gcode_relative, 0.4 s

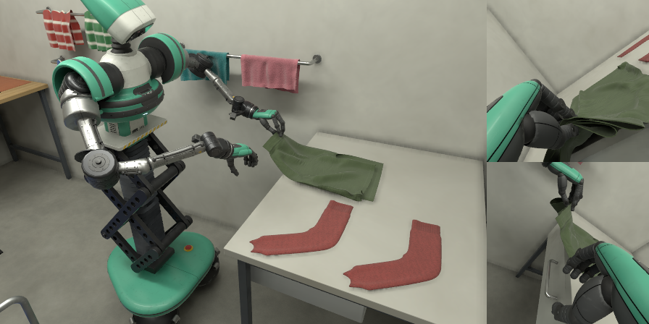R 470 36 292, 7 25 -97, 23 94 26, 45, tips 15 17 124, 21 77 125, 4 77 125, -13 77 122, -28 79 109. L 493 331 301, 60 -2 -80, -80 -2 -60, 0, tips 16 -40 125, 23 -55 127, 1 -51 125, -13 -47 122, -28 -49 109. Base. Camera 1024 -968 976, -41 76 -50, 89 46 -4

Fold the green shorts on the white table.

T1 G91 G1 X0.0 Y0.0 Z0.0 A0.0 B0.0 C0.0 S44.9
T2 G91 G1 X2.1 Y15.0 Z0.2
M100 (base) -2.5 -12.9 0.0
